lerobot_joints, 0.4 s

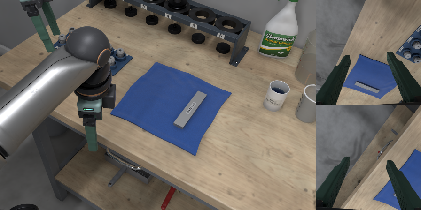R joints 139 1 -124 54 -28 96 -123, 460 -20 167, -3 9 -100, 25 96 8, 66. L joints -26 133 64 90 130 -102 31, 391 248 213, 18 -11 -98, 20 98 -8, 66. Torso joints 193. Camera 458 -460 720, 19 65 -74, 97 -24 5
{"right_j1.pos": 139.2, "right_j2.pos": 0.8, "right_j3.pos": -124.4, "right_j4.pos": 54.1, "right_j5.pos": -28.4, "right_j6.pos": 96.2, "right_j7.pos": -123.0, "right_grip.pos": 82, "left_j1.pos": -25.7, "left_j2.pos": 133.2, "left_j3.pos": 64.0, "left_j4.pos": 89.9, "left_j5.pos": 130.3, "left_j6.pos": -101.7, "left_j7.pos": 30.6, "left_grip.pos": 82, "t1.pos": 192.8}

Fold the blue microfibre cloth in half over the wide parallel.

{"right_j1.pos": 137.5, "right_j2.pos": 0.8, "right_j3.pos": -124.9, "right_j4.pos": 54.0, "right_j5.pos": -24.7, "right_j6.pos": 90.9, "right_j7.pos": -108.5, "right_grip.pos": 72, "left_j1.pos": -24.4, "left_j2.pos": 122.0, "left_j3.pos": 66.9, "left_j4.pos": 99.6, "left_j5.pos": 127.1, "left_j6.pos": -92.8, "left_j7.pos": 21.4, "left_grip.pos": 72, "t1.pos": 192.8}
